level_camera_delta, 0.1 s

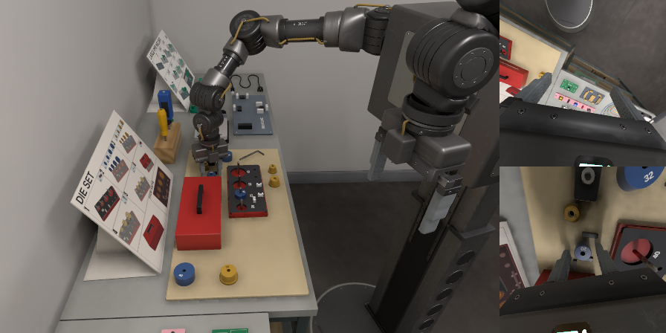R -118 723 942, 0 100 0, 92 0 39, 46. L 230 334 388, 0 100 0, 32 0 -95, 110. Base. Camera 755, 1 59 81, 100 -2 0

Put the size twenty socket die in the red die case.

R500500500500500500460 L500500500 B500500500
